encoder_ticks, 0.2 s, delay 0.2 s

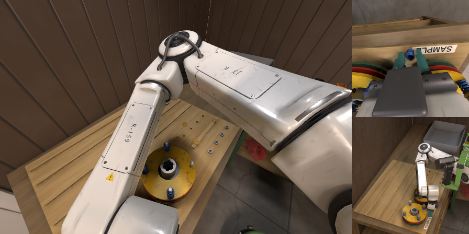R joints 26 93 -111 138 -104 74 107, 528 144 860, 0 0 -100, -12 99 0, 32. Torso joints 378. Base. Camera 493 131 1303, 44 -56 -70, -79 -62 0
2345,3110,783,3622,863,2884,3266,32,378,0,0,2048

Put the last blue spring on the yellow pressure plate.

2345,3110,783,3622,863,2884,3265,1,378,0,0,2048
